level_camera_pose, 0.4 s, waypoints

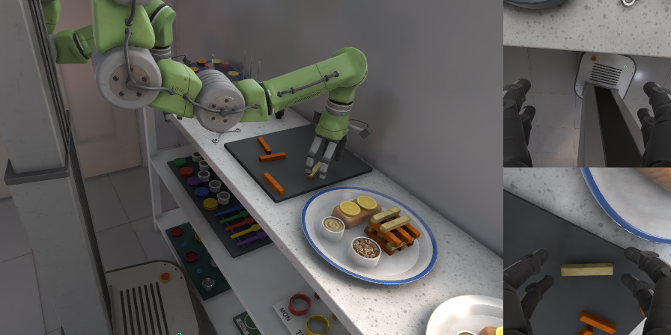R 234 511 763, 0 100 0, -53 0 -85, 87, tips 19 -51 147, 18 51 146, -18 51 147, -18 -51 147. L -222 495 982, 0 100 0, 56 0 -83, 126, tips 18 74 147, 18 -74 147, -18 -74 147, -18 74 147. Base. Camera 565, 5 58 81, 100 -9 0
R559628441500600500447500415087t500500500i500500500m500500500r500500500 L445624495500600500556500417126t500500500i500500500m500500500r500500500 B500500500

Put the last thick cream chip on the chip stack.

R558633441500600500447500415088t500499500i500501501m500501500
